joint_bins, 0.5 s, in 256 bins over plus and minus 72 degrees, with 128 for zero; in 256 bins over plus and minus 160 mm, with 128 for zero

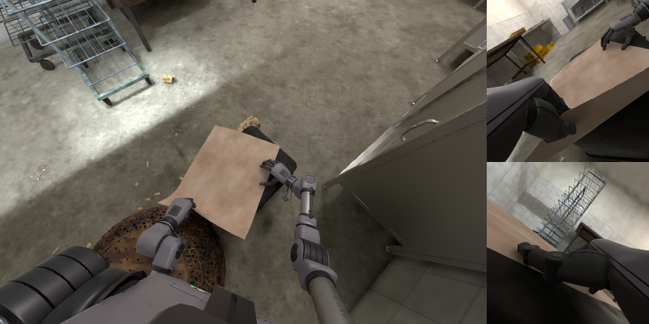R joints 22 -3 49 81 -61 -105, 523 -3 267, 25 58 -78, 31 71 63, 33, tips 98 37 85, 24 86 126, 5 84 125, -14 78 121, -31 62 110. L joints -56 -7 136 1 -35 -6, 203 257 374, 16 1 -99, -99 -2 -16, 0, tips 14 -40 125, 21 -53 126, 5 -51 127, -11 -48 122, -28 -48 109. Torso joints 30. Base. Head 20 69. Camera 213 20 1118, 34 13 -93, 34 -94 0

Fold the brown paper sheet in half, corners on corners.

126 128 133 127 128 131 95 128 128 128 128 124 127 128 128 128 128 128 128 128 128 128 171 124 133 120 53 127 0 128 128 128 128 128 128 128 128 128 128 128 128 128 128 128 128 128 128 128 128 128
